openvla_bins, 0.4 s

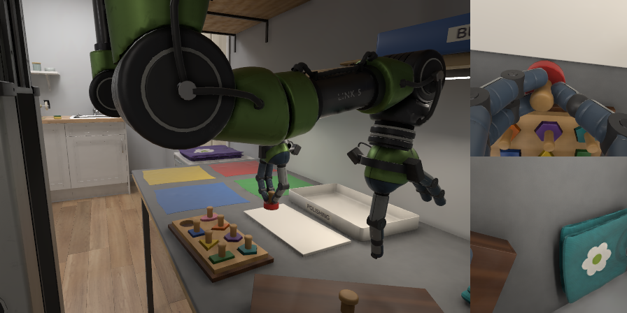R 286 109 487, 42 82 38, 80 -54 28, 126, tips 0 -75 146, 12 74 147, -12 74 147. L 95 100 736, -1 98 20, 47 18 -86, 4, tips 0 10 145, 12 -9 146, -12 -13 146. Base. Camera 1147, 1 -98 -20

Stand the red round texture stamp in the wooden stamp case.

128 128 128 128 128 128 255 128 128 128 128 128 128 128 128 128 74 127 130 130 125 130 0 128 129 129 128 127 129 128 128 128 128 128 128
